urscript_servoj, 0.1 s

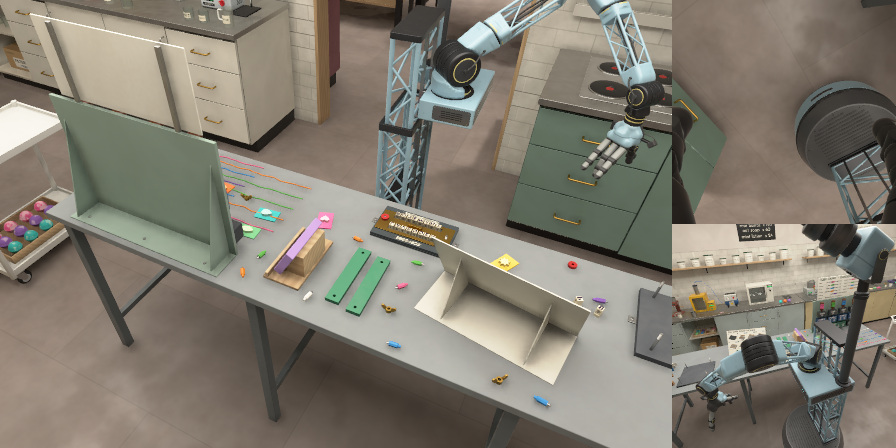R joints -42 53 -53 110 57 49 84, 679 25 127, -1 -2 -100, -60 -80 2, 152, tips 0 -89 176, 30 125 157, 0 87 178, -30 125 156. Torso joints 633. Base. Camera 403 -1766 1192, -32 68 -66, 91 42 -1
servoj([-0.7263, 0.9328, -0.9237, 1.9153, 0.9872, 0.8523, 1.4743])
rq_move(0)
set_thumb([0.000, -0.089, 0.176])
set_index([0.030, 0.125, 0.157])
set_middle([0.000, 0.087, 0.178])
set_ring([-0.030, 0.125, 0.156])
set_torso([0.633])
set_base([0.000, 0.000, 0.0000])

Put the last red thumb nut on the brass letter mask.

servoj([-0.6799, 0.8988, -0.9356, 1.9302, 0.9539, 0.8543, 1.4027])
rq_move(28)
set_thumb([0.000, -0.079, 0.176])
set_index([0.030, 0.125, 0.156])
set_middle([0.000, 0.077, 0.178])
set_ring([-0.030, 0.126, 0.156])
set_base([0.000, 0.000, 0.0001])
